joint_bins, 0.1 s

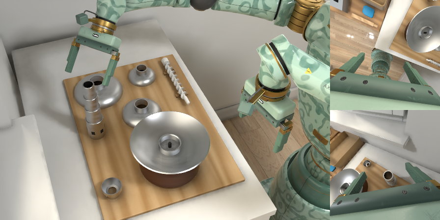R joints 107 44 -85 45 -87 72 -55, 734 -383 265, 62 40 -68, 53 -85 -1, 110. L joints 130 14 -95 80 160 -120 107, 487 38 314, 0 0 -100, 0 -100 0, 110. Torso joints 280. Base. Camera 992 452 1045, -35 -58 -74, -86 51 0

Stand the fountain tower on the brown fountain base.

128 128 128 128 128 128 128 255 128 128 128 128 128 128 128 255 128 128 128 128
